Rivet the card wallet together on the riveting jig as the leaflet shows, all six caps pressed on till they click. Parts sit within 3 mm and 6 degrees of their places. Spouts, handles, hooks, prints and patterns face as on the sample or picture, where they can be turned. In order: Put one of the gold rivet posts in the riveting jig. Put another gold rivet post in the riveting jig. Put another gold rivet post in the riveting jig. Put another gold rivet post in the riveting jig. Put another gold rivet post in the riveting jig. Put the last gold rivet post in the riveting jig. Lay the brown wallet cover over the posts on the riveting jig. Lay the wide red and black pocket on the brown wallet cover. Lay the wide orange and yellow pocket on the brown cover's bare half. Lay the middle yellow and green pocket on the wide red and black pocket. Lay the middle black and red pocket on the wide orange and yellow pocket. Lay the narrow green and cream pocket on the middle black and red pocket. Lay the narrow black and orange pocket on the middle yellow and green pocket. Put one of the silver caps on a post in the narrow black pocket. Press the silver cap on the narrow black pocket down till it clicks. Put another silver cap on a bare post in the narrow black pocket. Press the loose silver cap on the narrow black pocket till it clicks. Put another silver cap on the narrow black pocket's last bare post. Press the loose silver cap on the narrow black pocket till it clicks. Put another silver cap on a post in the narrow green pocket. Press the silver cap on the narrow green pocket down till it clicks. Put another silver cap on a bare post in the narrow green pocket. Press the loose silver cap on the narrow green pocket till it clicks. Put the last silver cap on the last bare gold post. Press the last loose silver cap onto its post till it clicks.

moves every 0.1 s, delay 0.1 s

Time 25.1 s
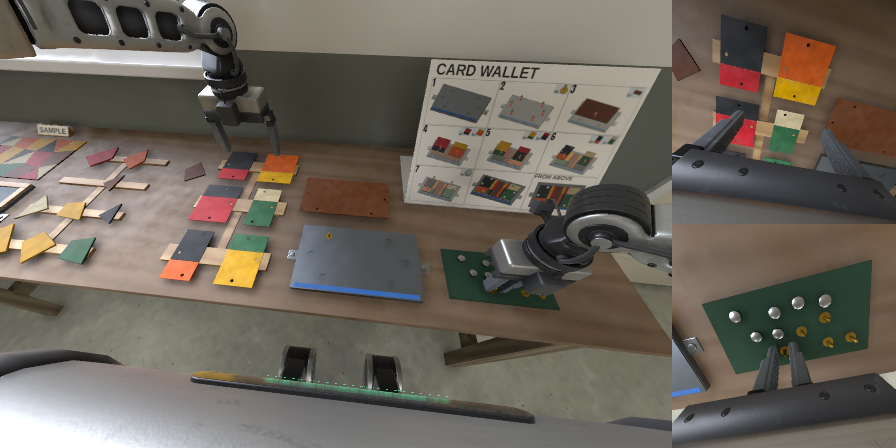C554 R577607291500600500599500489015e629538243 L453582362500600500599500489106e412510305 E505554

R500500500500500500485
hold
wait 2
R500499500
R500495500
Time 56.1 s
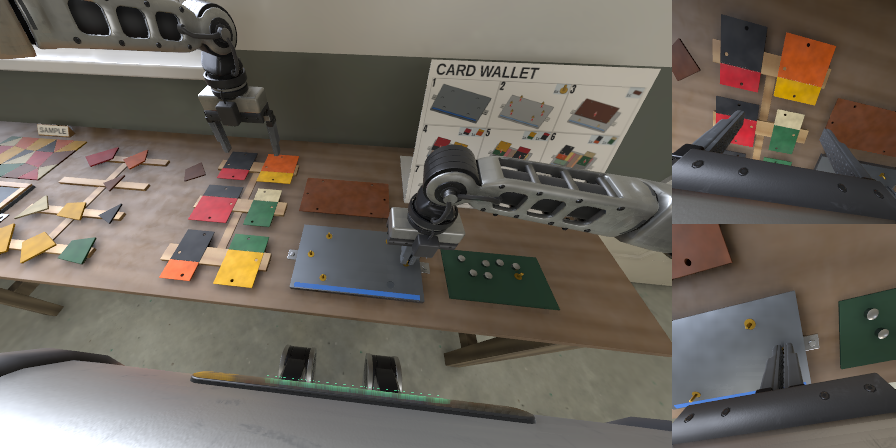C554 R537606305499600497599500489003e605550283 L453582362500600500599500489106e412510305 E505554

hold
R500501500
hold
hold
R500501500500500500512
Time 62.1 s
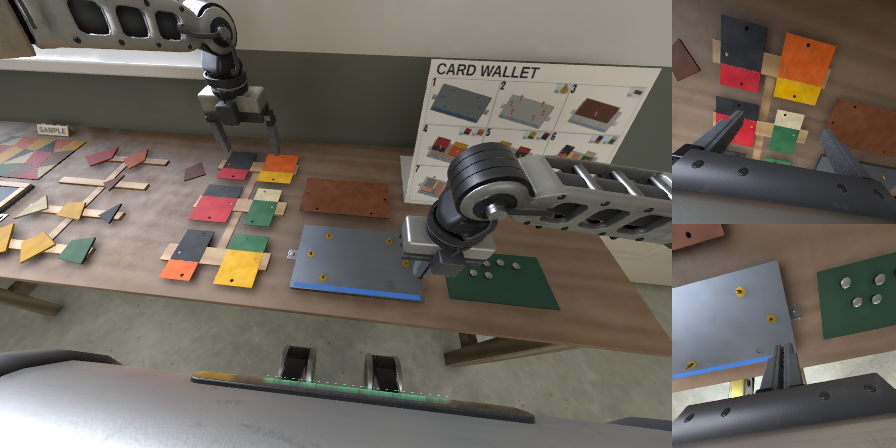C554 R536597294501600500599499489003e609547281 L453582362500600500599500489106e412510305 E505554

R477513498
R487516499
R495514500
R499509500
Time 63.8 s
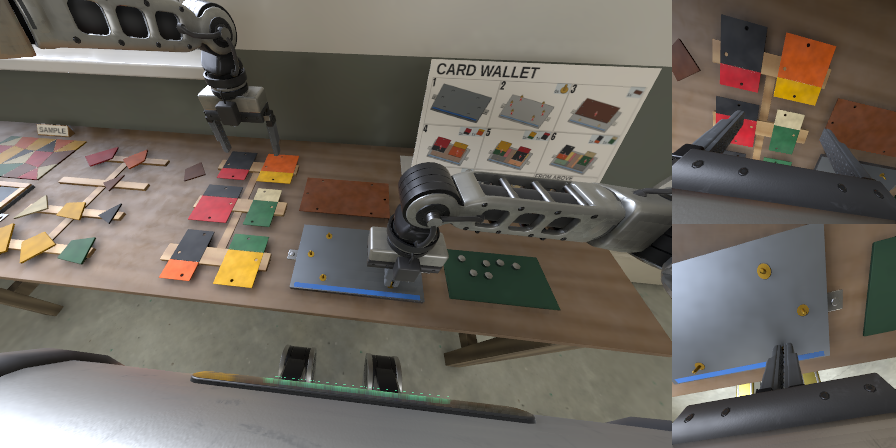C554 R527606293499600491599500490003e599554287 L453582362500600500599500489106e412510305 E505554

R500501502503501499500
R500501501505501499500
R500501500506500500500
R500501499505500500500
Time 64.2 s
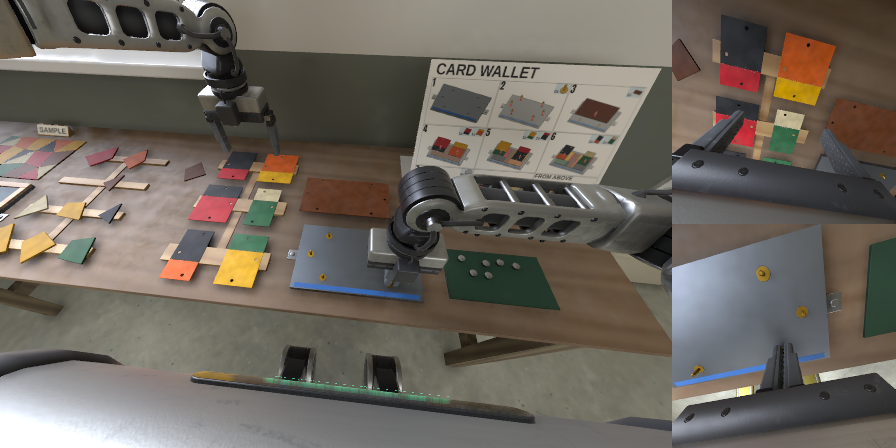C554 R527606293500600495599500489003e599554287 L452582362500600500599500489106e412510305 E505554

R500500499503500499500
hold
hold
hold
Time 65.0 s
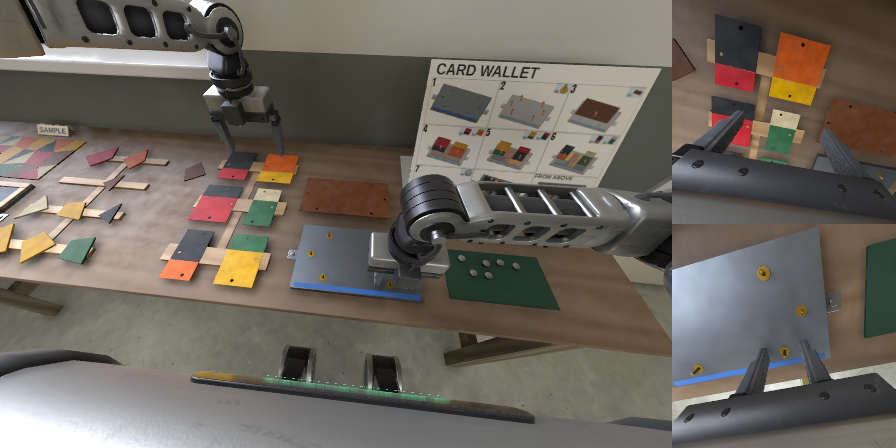C554 R527606293499600500599500489054e599554287 L456582362500600500599500489106e413510306 E505554

R498483504500500500540 L542500506
R496480507500499500524 L549500507
R493484516 L552500508e544502511
R489491525 L552501508
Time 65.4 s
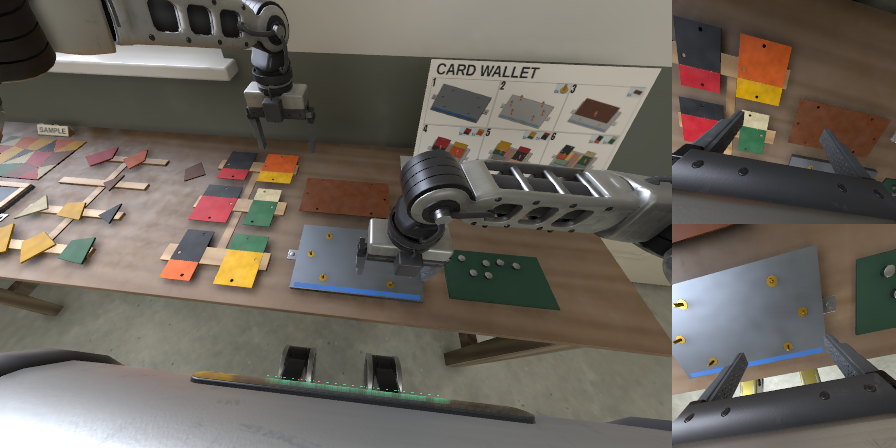C554 R526598296500600500599500490106e598550289 L476582365500600499599500489106e427511311 E505554

R485496535 L550506507
R482499542 L547513507
R480500545 L538524506
R480501545 L528532504
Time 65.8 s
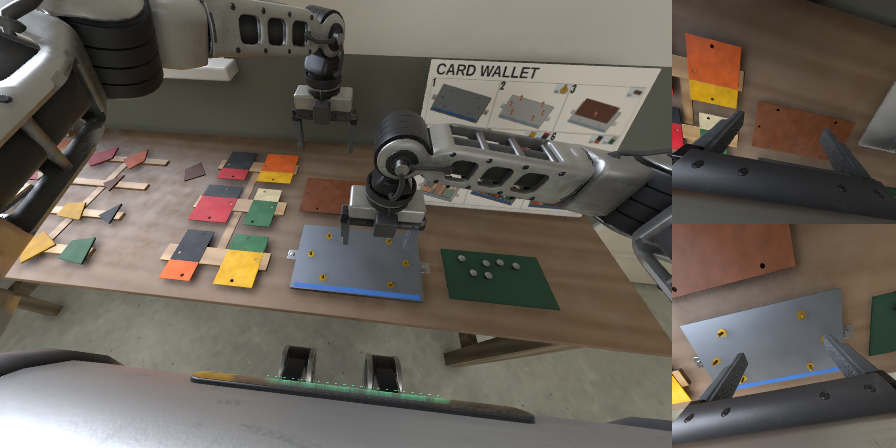C554 R519597312500600500599500490106e590548295 L497586368500600499599500489106e448516315 E505554

R482501541 L516535503
R484502536 L508534502
R488508527 L503525501
R493514517 L501515500
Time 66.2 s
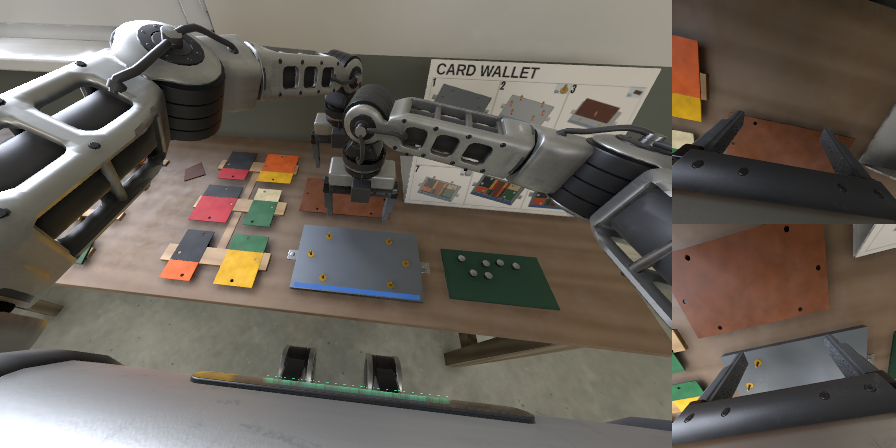C554 R511598329500600499599500490106e578546300 L503601369500600499599500489106e459528315 E505554

R497514508 L500507500
R499511503
R500506501
R500502500
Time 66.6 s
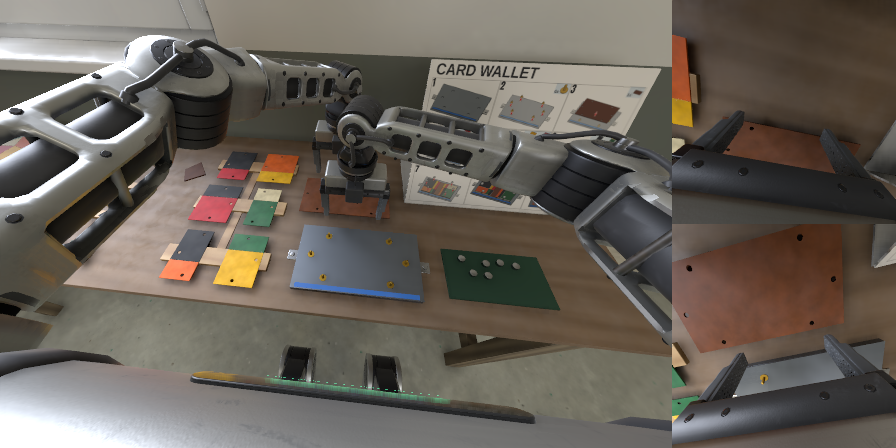C554 R510603332500600500599500490106e575548301 L504604369500600500599500489106e460530315 E505554

hold
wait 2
R500505500 L500505500
R499510500 L501510499
R499512500 L501512499
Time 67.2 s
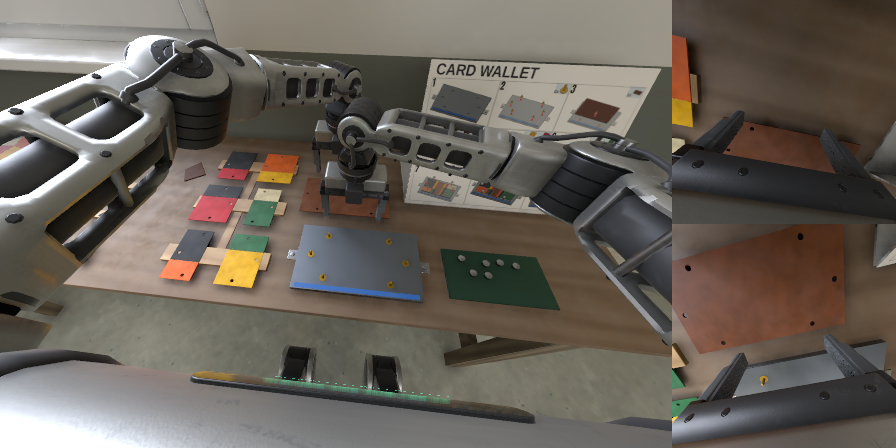C554 R510604332500600500599500490106e575549301 L503604369500600500599500489106e460531315 E505554

R500511500 L500510500
R500506501 L500506499
R500502502 L501502498
R500500502 L500500498
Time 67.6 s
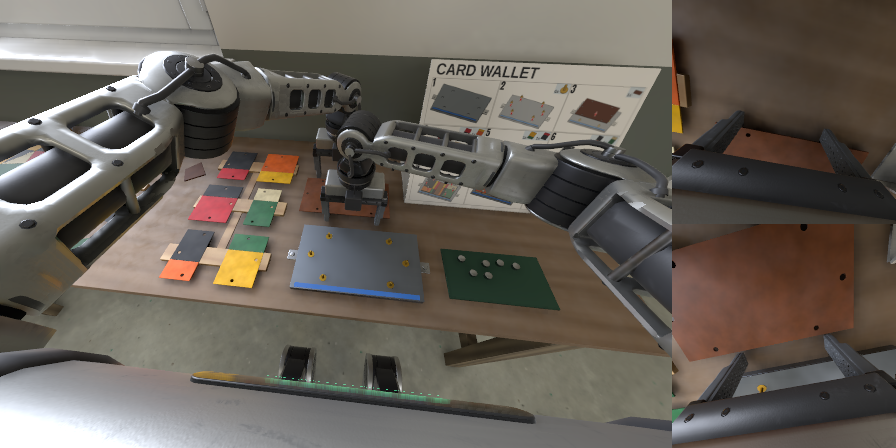C554 R510608332500600500599500490106e574551300 L504609369500600500599500489106e461533314 E505554

R500500502 L500499498
R500499502 L499500498
R500499502 L500500498
R500496502 L500497498
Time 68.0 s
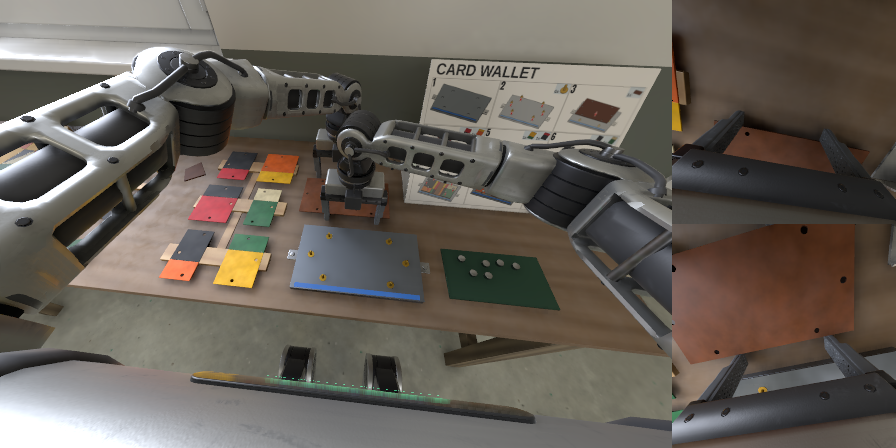C554 R510609333500600500599500490107e574551300 L504608368500600500599500490106e460533315 E505554

R500492502 L501492498
R500485501 L501486497
R500481499 L501482495
R500483494 L500483490
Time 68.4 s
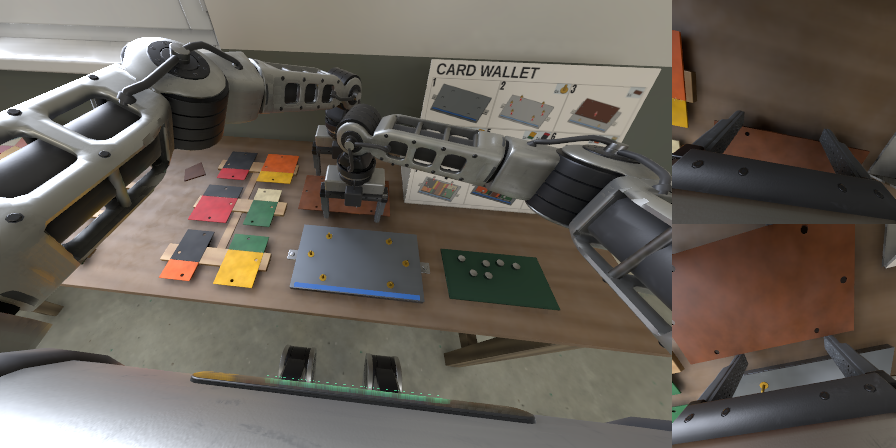C554 R510605333500600499599500490107e574549301 L503605368500600500599500490106e459530315 E505554

R499487487 L499488483
R498492479 L498493475
R497496472 L497497468
R497499467 L497500463e479479498
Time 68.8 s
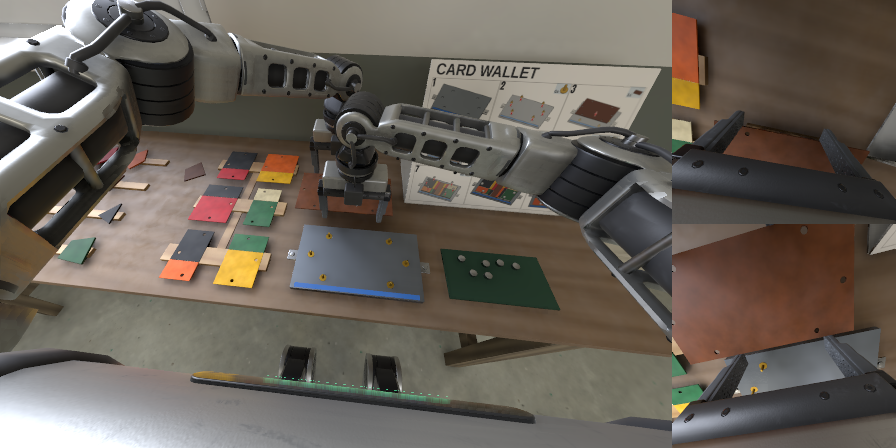C554 R509600327500600500599500490106e576547301 L503600362500600501599500490106e452523315 E505554

R497499465 L497500461
R499499464 L499500460499501500500
R502500463 L502500459
R506500464 L506500460
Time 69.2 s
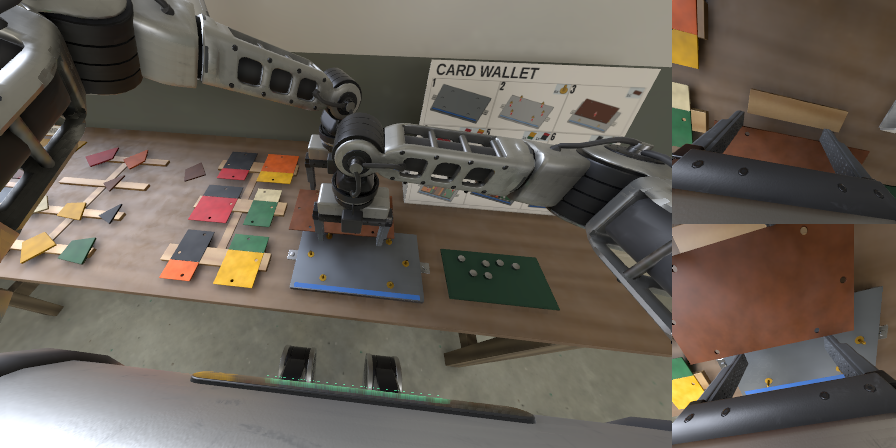C554 R508599311500600500599500490106e579549299 L502599346500600501599500490106e444514315 E505554

R510500466 L510500462
R513500469 L512501465
R513501473 L512501469
R510504480500501500500 L510503476
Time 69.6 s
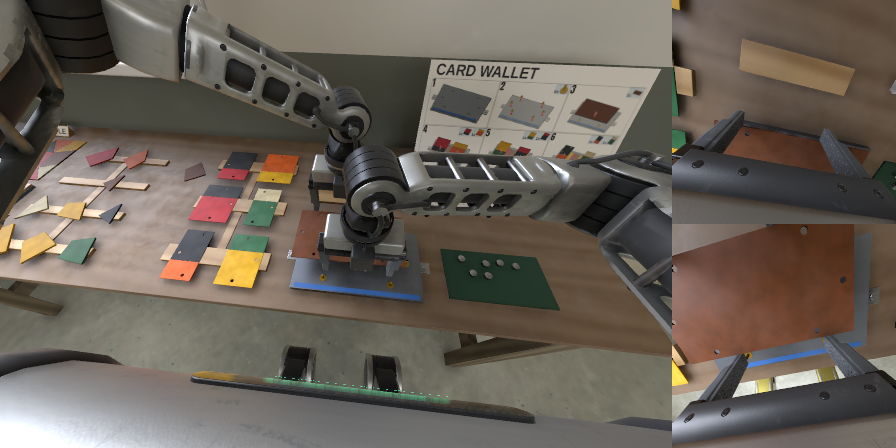C554 R511599295500600500599500490107e583551297 L505600331500600501599500490106e444510313 E505554

R507506487 L507506483
R504507494 L504509490
R502507499 L502508495
R501505501 L501505498
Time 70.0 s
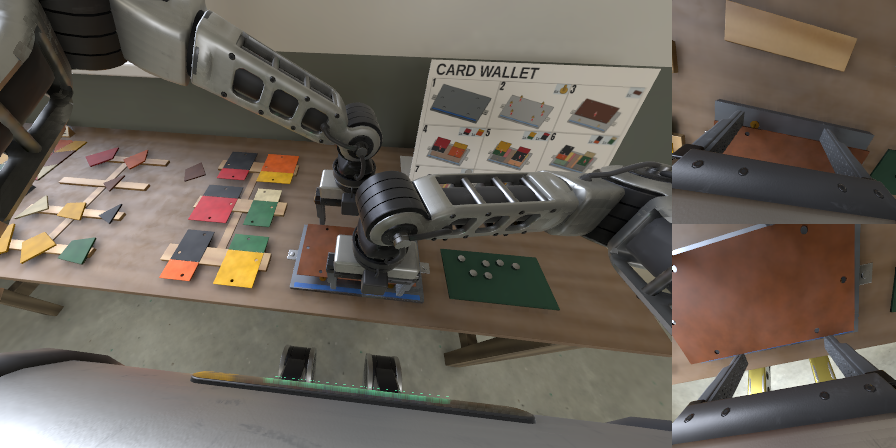C554 R514602288500600499599500489107e586553295 L508602324500600501599500490106e447510313 E505554

R501502502
hold
hold
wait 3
R502501502 L502502498
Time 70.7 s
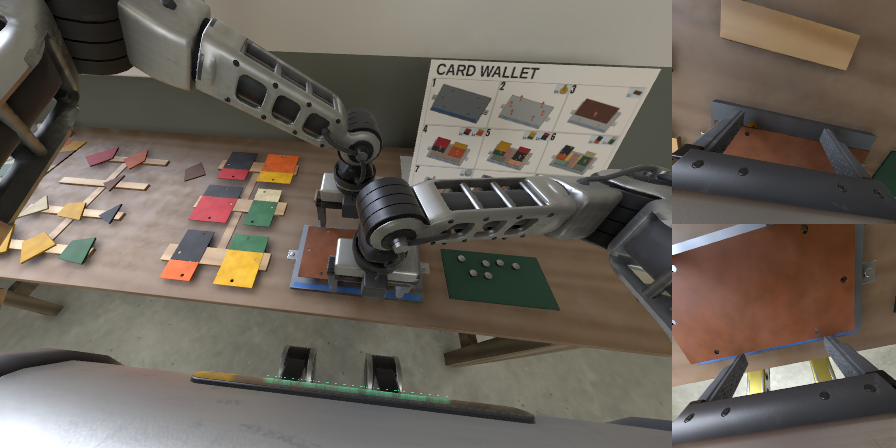C554 R515603288500600499599500489107e586554295 L508603324500600501599500489106e447511314 E505554

R503503502 L503504498
R502504502 L502505498
R501504502 L501504499
R501504502 L500504499
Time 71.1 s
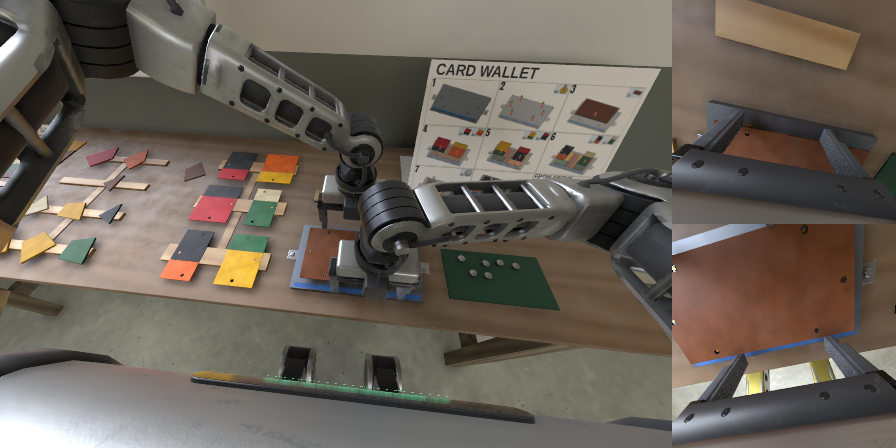C554 R515604288500600499599500489107e587554294 L509605324500600501599500489106e448512314 E505554

R501505502 L500505498
R500505502 L500506498
R500505502 L500506498
hold
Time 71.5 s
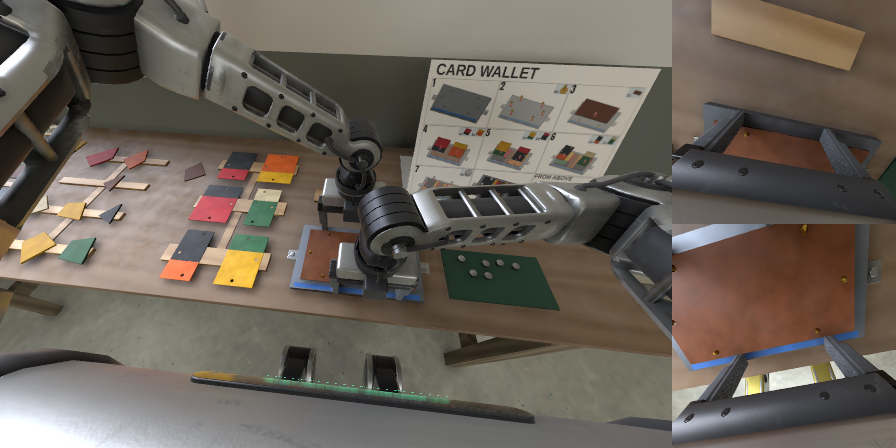C554 R515606288500600499599500489107e587555294 L509607324500600501599500490106e449513314 E505554

R501501502
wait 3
R500500501 L501501499
R500500500 L501501500
R500500499 L501500501
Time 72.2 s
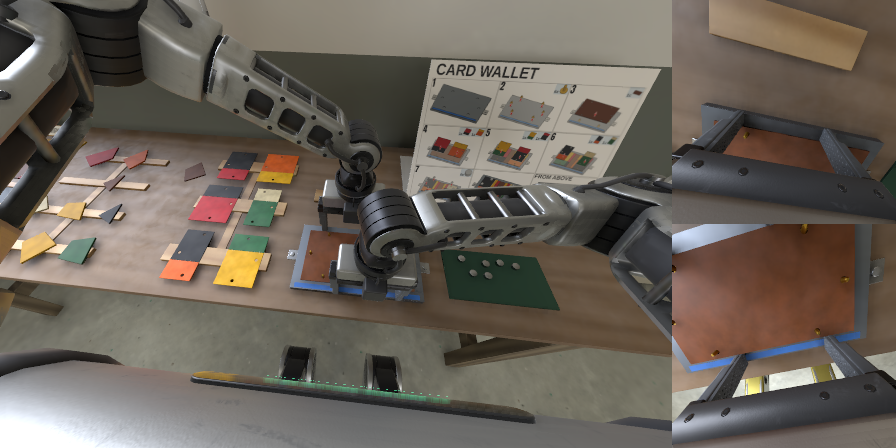C554 R515607288500600499599500489106e587555294 L509607324500600500599500489106e449513314 E505554

R500499498 L501499502
R500495498 L500495502
R500489499 L499490501
R502480500 L497483502
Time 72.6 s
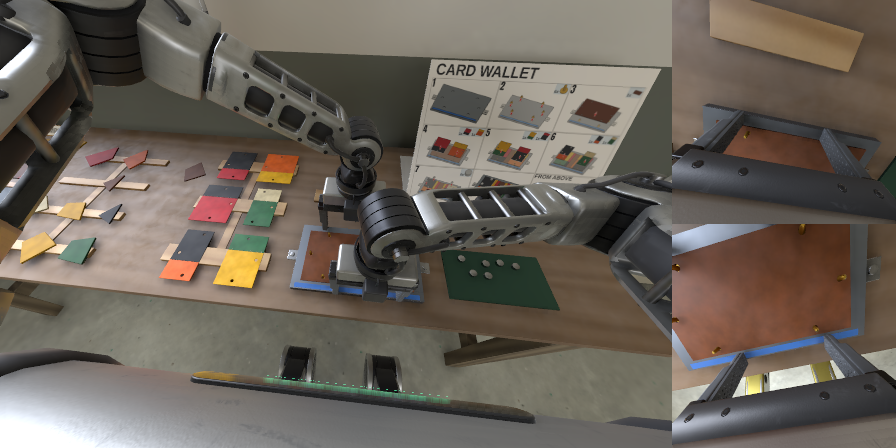C554 R515605288500600500599500489106e587555294 L509606324500600500599500489106e449513314 E505554

R505473501 L493478503
R512471503 L484481506
R520474504500500500460 L474489509
R531482506500500500460 L464495513
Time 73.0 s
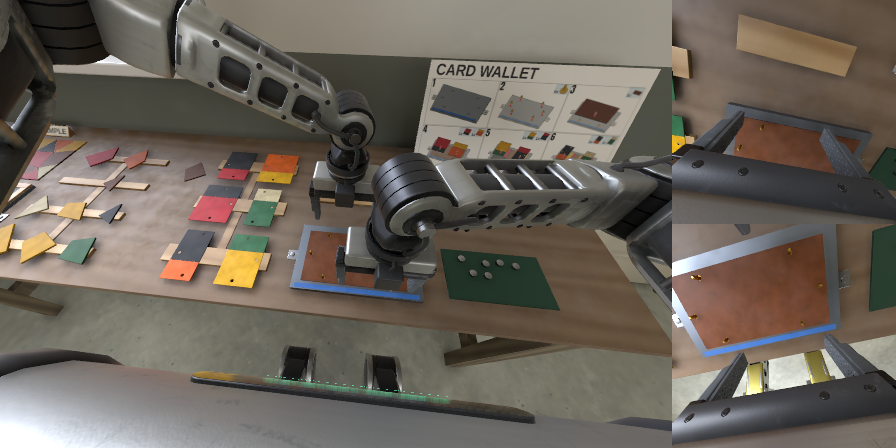C554 R519594289500600500599500489106e589549295 L504598326500600500599500489106e443508313 E505554

R541490507500500500460 L457499516e465496494
R547496508500500499460 L453500517
R549499509500500499460 L452500517
R549501509500500500484 L452500517e458511489
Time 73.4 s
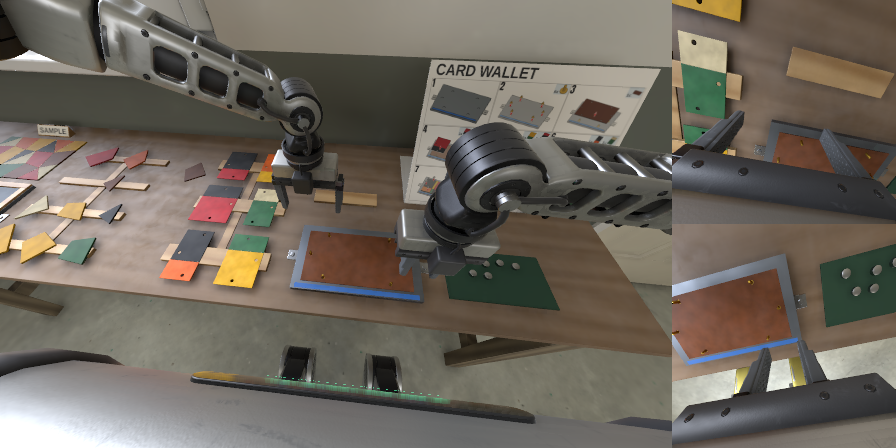C554 R537590292500600500599500489027e606544284 L485597333500600500599500489106e428507310 E505554

R550501509 L453500518
R549500509 L452501518
R549500509 L452500517e466514485
R549500509 L452500517
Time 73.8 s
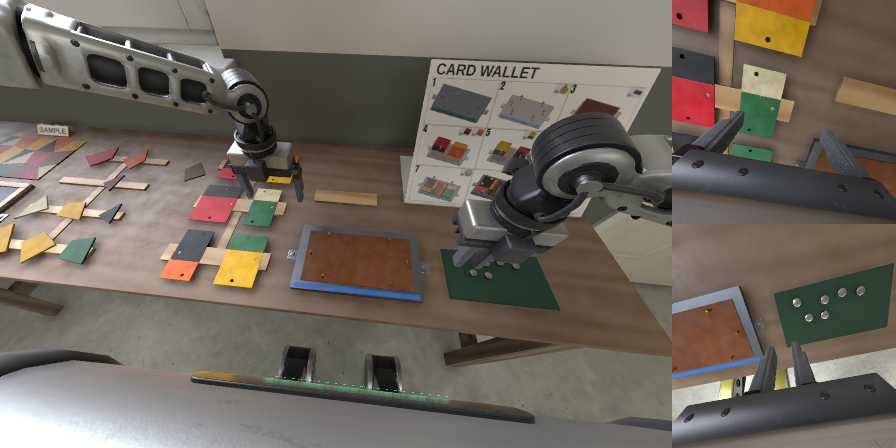C554 R559590296499600500599501489021e622540264 L463597341500600500599500489106e411511305 E505554

R548500509 L452501518
R542500508 L453500518
R533500506 L454500517
R522500504 L457501515
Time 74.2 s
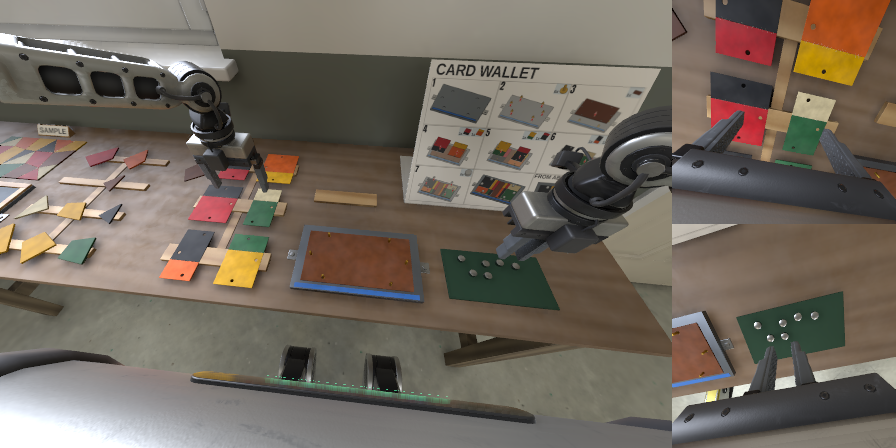C554 R579590300499600500599501489021e629536248 L442597349500600500599500489106e399516298 E505554

R514500503 L463502513
L473508510
L483514507
R500501500 L491515504
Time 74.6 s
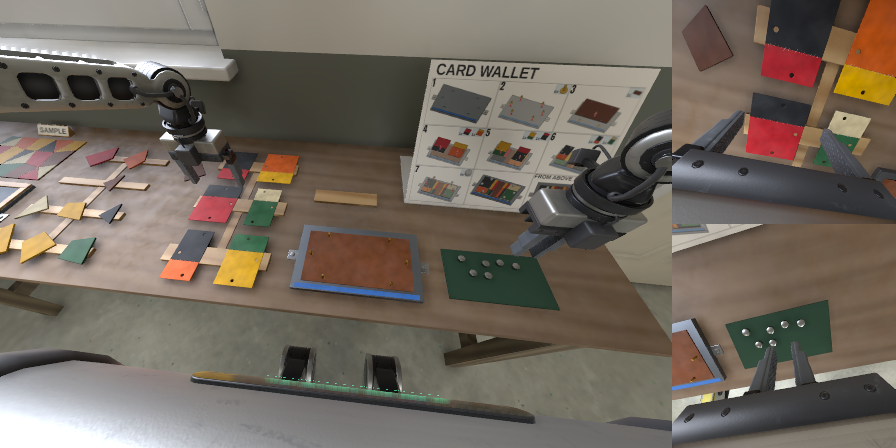C554 R584590301500600500599500489021e630534244 L428600354500600500599500489106e395519295 E505554

L497511501
L500506500
hold
hold
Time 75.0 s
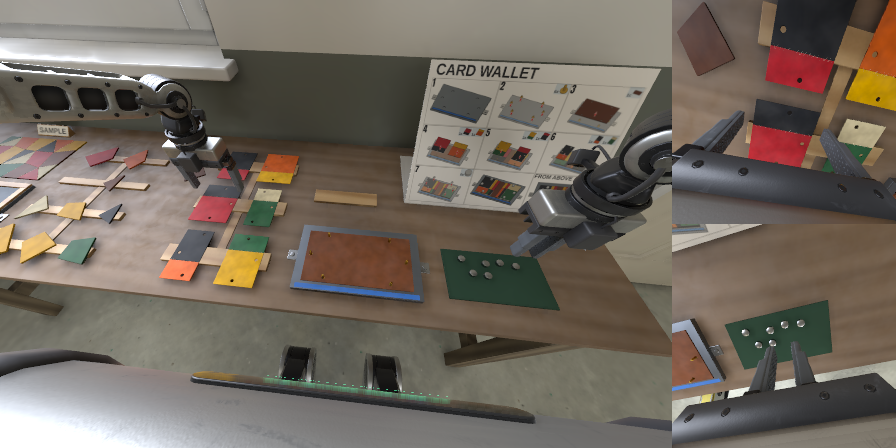C554 R584590301500600500599500489021e629534244 L426604355500600500599500489106e395521296 E505554

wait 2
L501505500
L502510499
L501512499
L500510500
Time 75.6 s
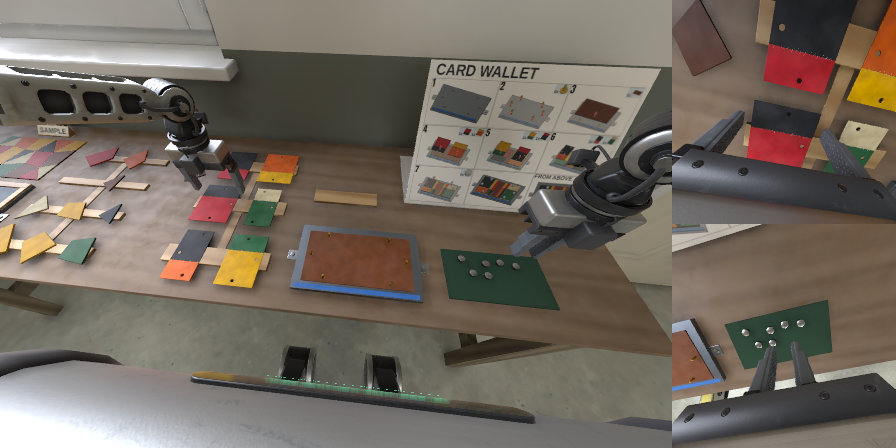C554 R584590301500600500599500489021e629534244 L427606354500600500599500489106e395522296 E505554

L500506500
L500502500500500500484
hold
hold
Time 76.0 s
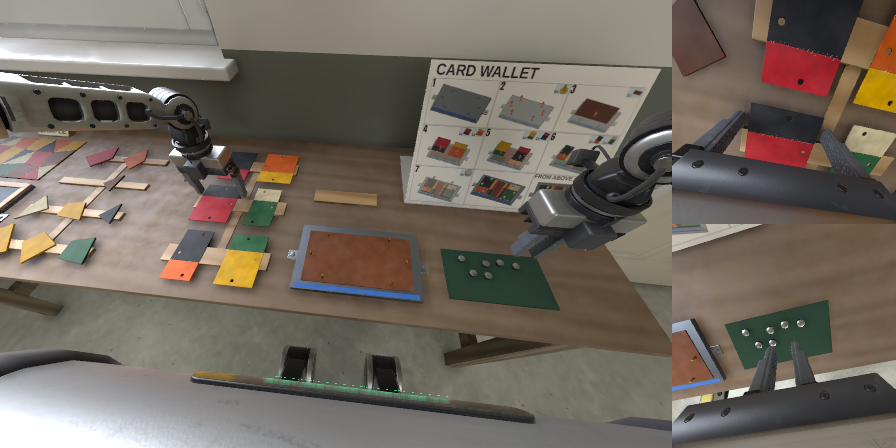C554 R584590301500600500599500489021e629534244 L427609354500600500599500489106e396524296 E505554

L501500500500500500495
L501499500
L500495500
L500489500
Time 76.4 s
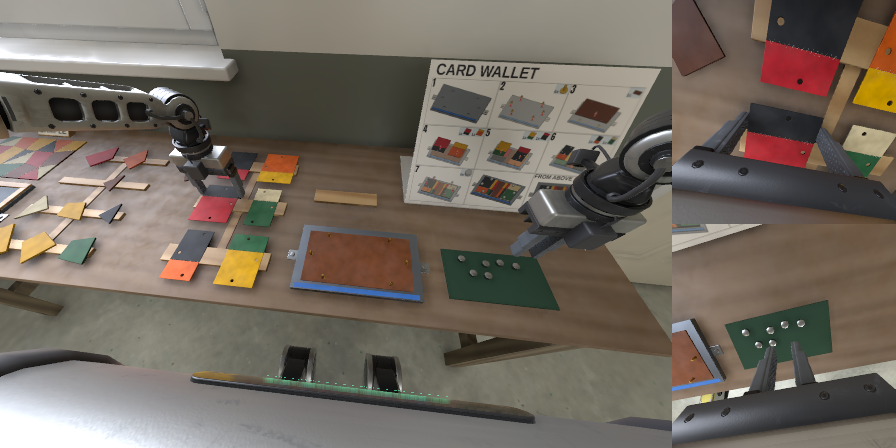C554 R584590301500600500599500489021e629534244 L427609354500600500599500489093e396524297 E505554

L502481498500502500500
L506476495500505500500
L512480490500510500500
L518487485500516500500
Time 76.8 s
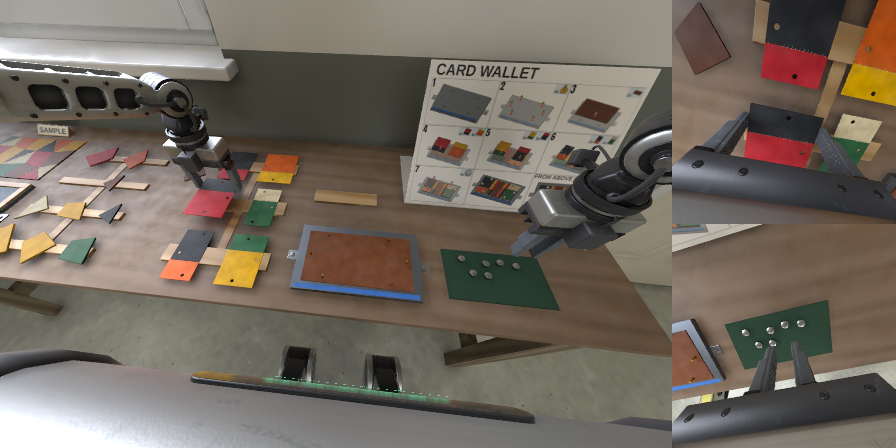C554 R584590300500600500599500489021e629534244 L428601353500600500599500485093e394520295 E505554

L523494482500524500500
L525498480499531500500
L525500480499535500500
L524500481500536500500e503496502
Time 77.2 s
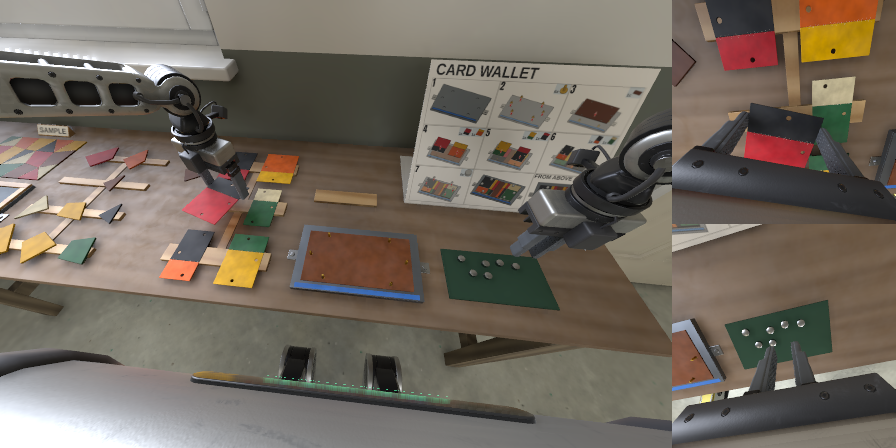C554 R584590301500600500599500489021e629535244 L437597346500600500588500452093e393519294 E505554

L523500482500536500500e504496503
L523500482500537500500e506498505
L523501481499537500500e505500505
L523500482499537499500e507499506
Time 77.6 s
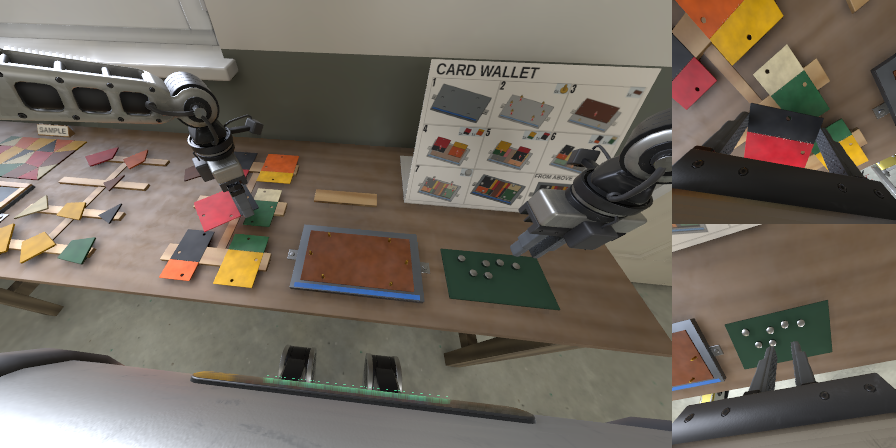C554 R584590301500600500599500489021e629534244 L448597337499600500548501412093e395517295 E505554

R500500500 L523500482500537499500
L523500482500537500500
L523500481500536500500
L523500481500536500500
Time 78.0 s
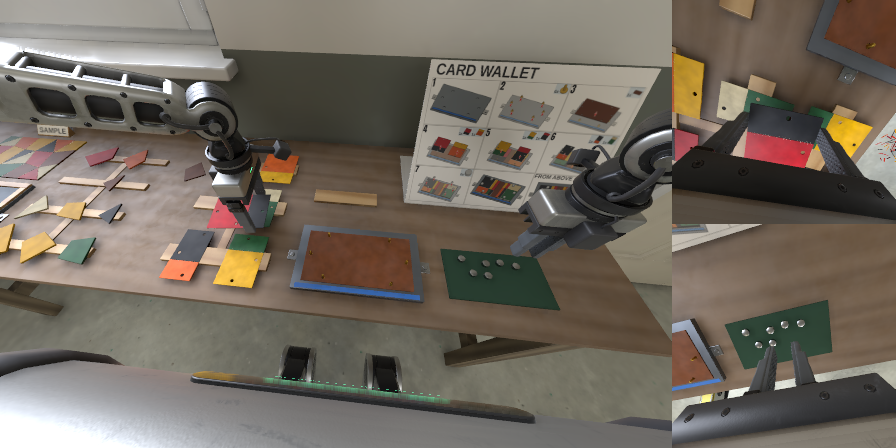C554 R584590301500600500599500489021e629534244 L458597329500600500493500400093e398517298 E505554

L523500482499537500500e512495509
L523500482499537500500
L523500482500537500500
L523500482500537499500
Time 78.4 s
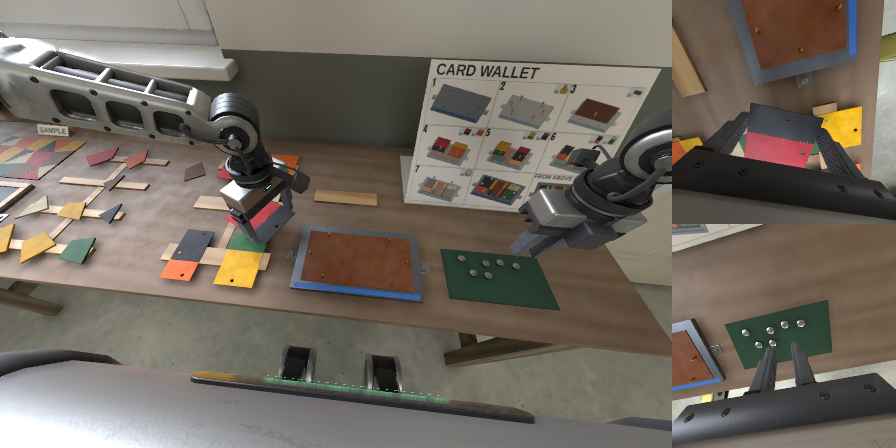C554 R584590301500600500599500489021e629534244 L470598320500600500435500424093e406516303 E505554

L522500482500537500500
L523500481500536500500e522498511
L525500479500536500500e524496511
L527500478500534500500
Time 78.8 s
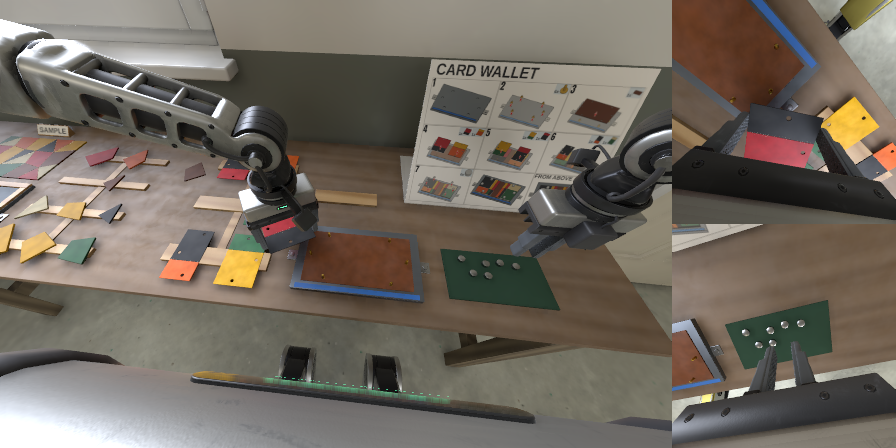C554 R584590301500600500599500489021e630534244 L479598313500600500406500465093e412516307 E505554

L528500478499527500500
L527501479499519500500
L522505482500511499500
L517509487
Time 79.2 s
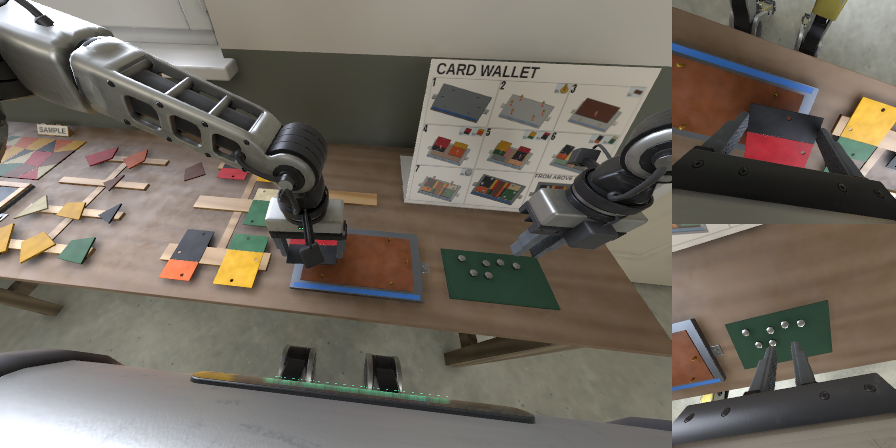C554 R584590301500600500599500489021e629534244 L491598303499600500400499506093e425515312 E505554

L509511493500501500500
L503510497
L501506500
L500502500
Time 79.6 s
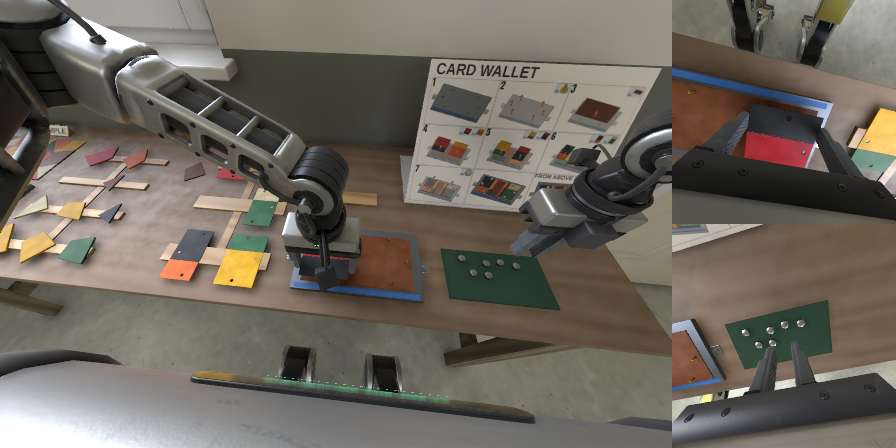C554 R584590301500600500599500489021e629534244 L495602299500600500401500511093e431518314 E505554

hold
hold
hold
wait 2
L500503500
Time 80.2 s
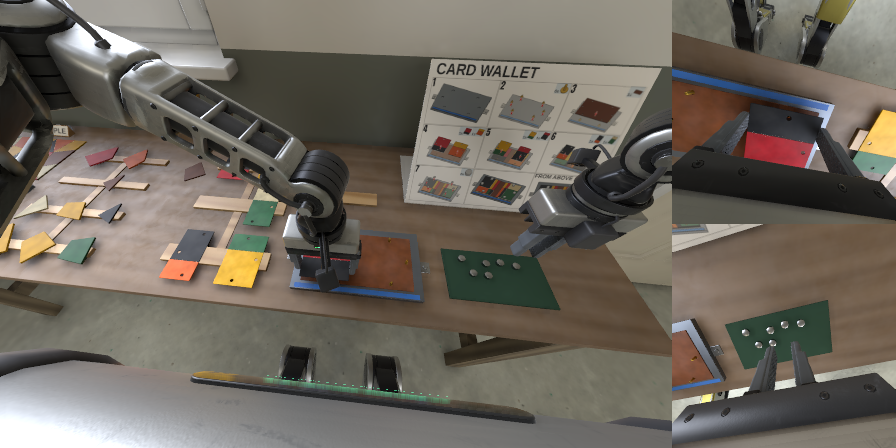C554 R584590301500600500599500489021e629534244 L496602299500600500401500511093e431519314 E505554

L500505500
L500505500
L500505500
L500506500
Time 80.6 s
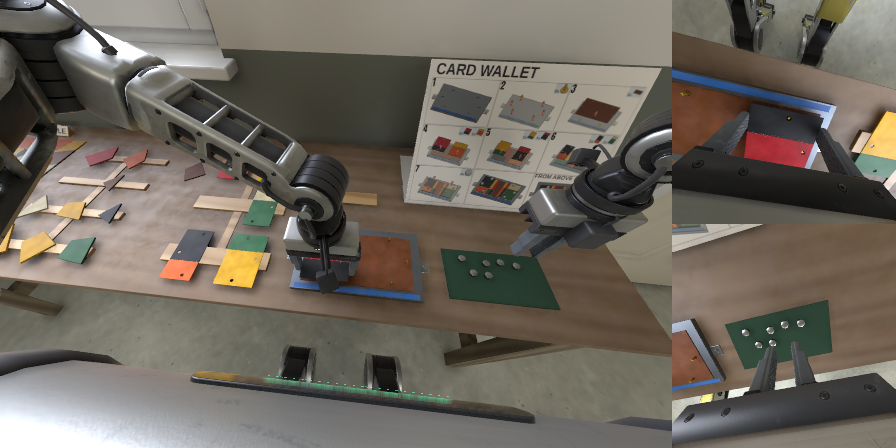C554 R584590301500600500599500489021e629534244 L495604299500600500401500511093e431520314 E505554

L500506500
hold
hold
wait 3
L500500500500501500510
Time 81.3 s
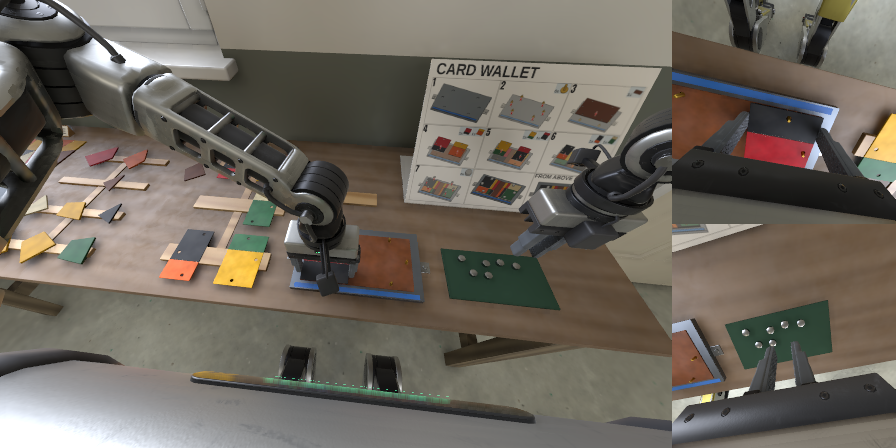C554 R584590301500600500599500489021e629534244 L495606299500600500401500511093e432521314 E505554

L500500500500501500509
hold
hold
L500497500500500500504
L500493500
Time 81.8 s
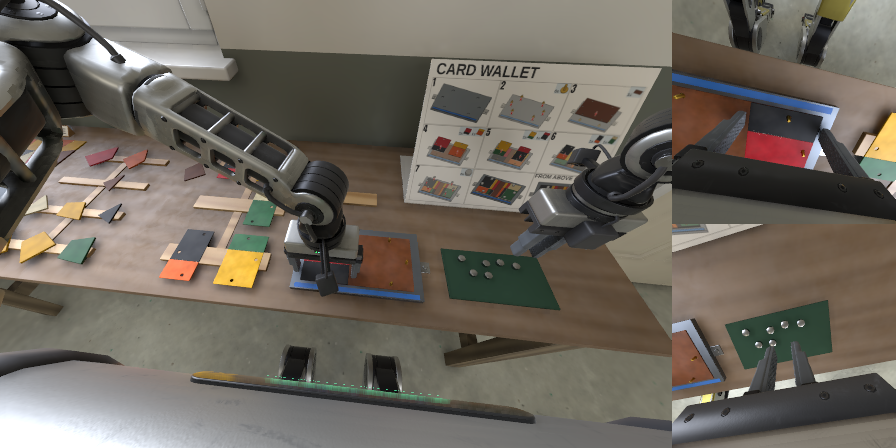C554 R584590301500600500599500489021e629534244 L495606299500600500401500512102e432521314 E505554

L499486502
L497480505e493485496
L493481512e487485495
L488487522
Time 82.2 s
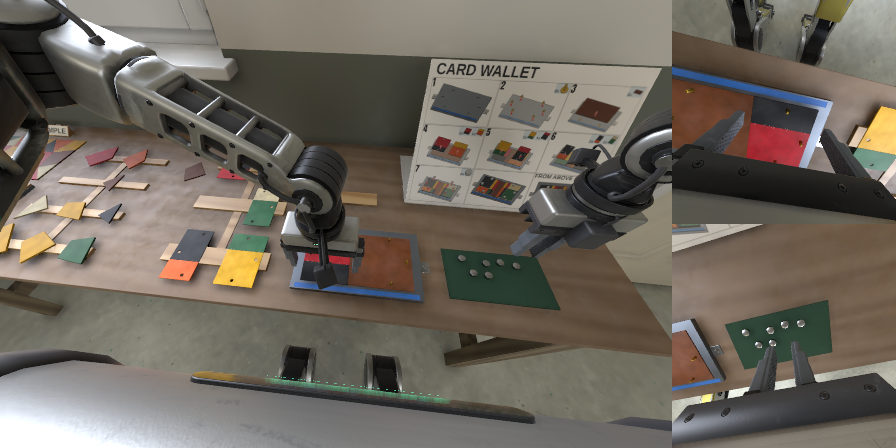C554 R584590301500600500599500489021e629535244 L495600300500600500401500512106e430517313 E505554

L484494532
L480498540
L477500544
L475500546
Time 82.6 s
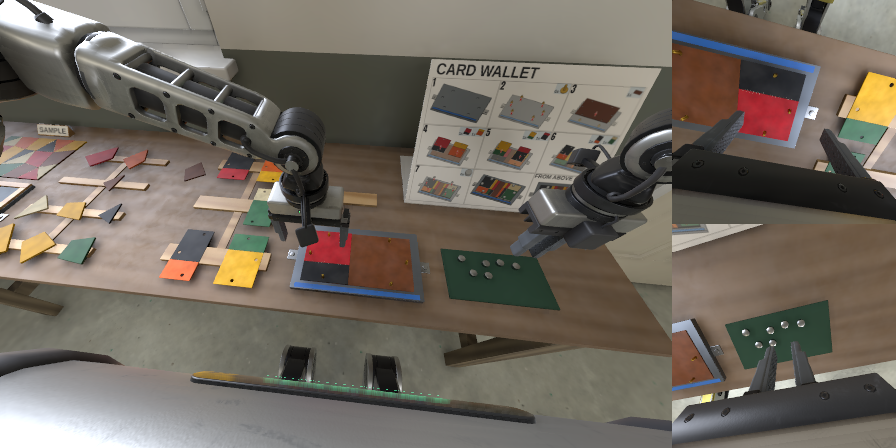C554 R584590301500600500599500489021e629534244 L488597314500600500401500512106e421516310 E505554

L475500546
L476500546e490502496
L476500546e495502498
L476500546501499500500
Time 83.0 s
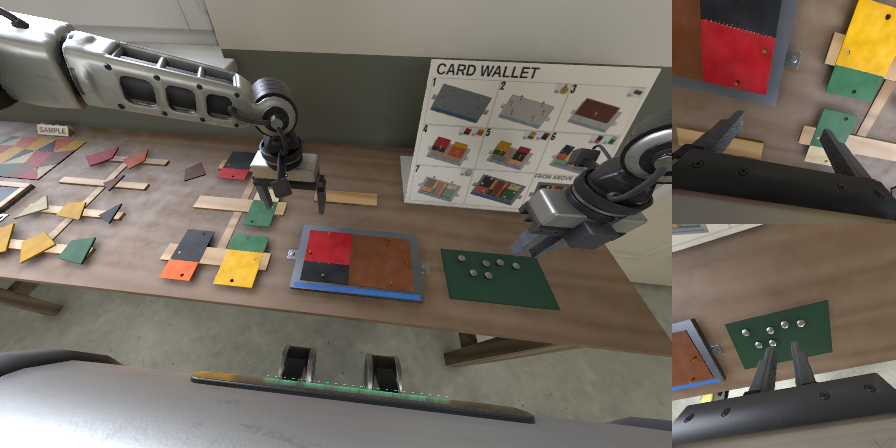C554 R584590301500600500599500489021e630534244 L477597334500600499401500511106e414518308 E505554

L476501546
L476500546
L478500544
L480500540
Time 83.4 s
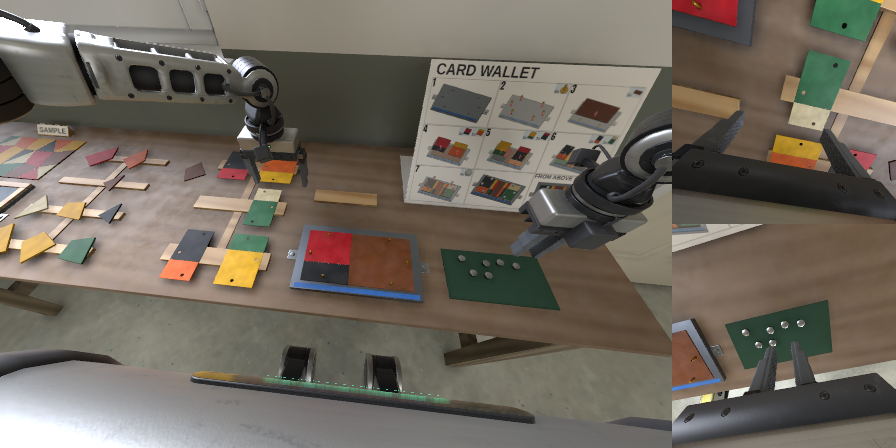C554 R584590301500600500599500489021e630534244 L466597355500600500401500511106e415521309 E505554

L483505532
L488512522
L494515513
L497513506
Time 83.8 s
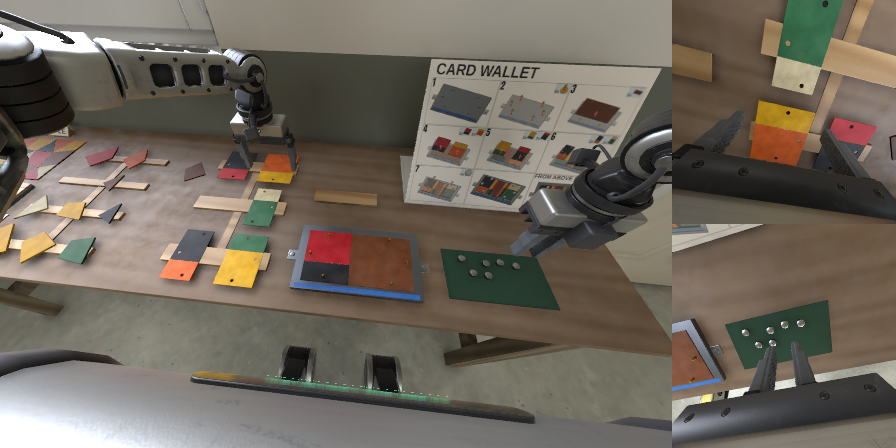C554 R584590301500600500599500489021e629534244 L459599369500600500401500511106e419526311 E505554

L499509502
hold
L501501500
hold
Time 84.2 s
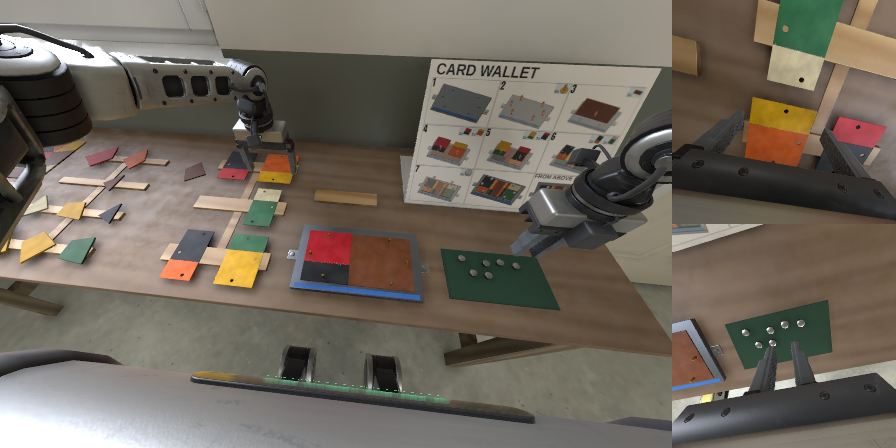C554 R584590301500600500599500489021e629534244 L458603370500600500401500511106e421528312 E505554

hold
hold
L501505499
L502509498
